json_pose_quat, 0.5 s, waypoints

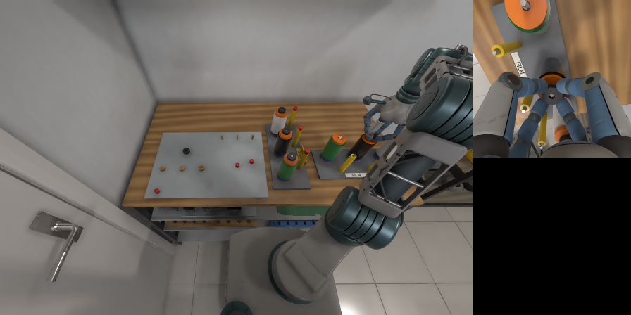R 502 -333 166, 0 0 -100, 55 -84 0, 26, tips 0 -23 156, 22 0 157, 0 22 157, -22 0 157. Base. Head 2 55. Camera 12 165 687, 57 2 -82, 3 -100 0
{"arm": {"position": [0.502, -0.333, 0.166], "rotation": [0.000, -0.958, -0.286, 0.000], "gripper": 0.026, "thumb": [0.000, -0.023, 0.156], "index": [0.022, 0.000, 0.157], "middle": [0.000, 0.022, 0.157], "ring": [-0.022, 0.000, 0.157]}, "base": [0.000, 0.000, 0.000], "head": [0.033, 0.960]}

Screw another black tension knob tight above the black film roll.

{"arm": {"rotation": [0.001, -0.969, 0.245, 0.000], "gripper": 0.011, "thumb": [0.000, -0.010, 0.151], "index": [0.000, 0.000, 0.145], "middle": [0.000, 0.000, 0.146], "ring": [-0.003, 0.000, 0.147]}}
